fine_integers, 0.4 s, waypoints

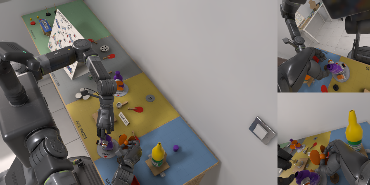R 326 -197 137, 2 88 -48, 100 -6 -8, 10, tips 17 28 107, 18 61 108, 6 45 63, -10 43 56, -22 42 50. L 257 -109 182, 0 0 -100, 59 80 -1, 37, tips 16 -21 124, 24 -73 125, 6 -73 125, -10 -41 66, -21 -39 59. Base. Camera 97 -693 1168, 33 55 -77, 86 -51 0
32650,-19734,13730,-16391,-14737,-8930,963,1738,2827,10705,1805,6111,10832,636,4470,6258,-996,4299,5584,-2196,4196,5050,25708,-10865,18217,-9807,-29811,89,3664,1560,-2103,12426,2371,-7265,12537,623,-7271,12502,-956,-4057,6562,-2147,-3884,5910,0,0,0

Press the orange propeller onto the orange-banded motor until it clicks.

27331,-24705,11730,-17032,-15186,-12063,0,1728,3150,10461,1946,5326,10462,636,4473,6251,-1007,4321,5576,-2160,4198,5040,25711,-10928,18294,-9797,-29862,54,3624,1567,-2034,12385,2365,-7200,12565,616,-7149,12450,-960,-4078,6573,-2104,-3887,5844,10,-3,-2
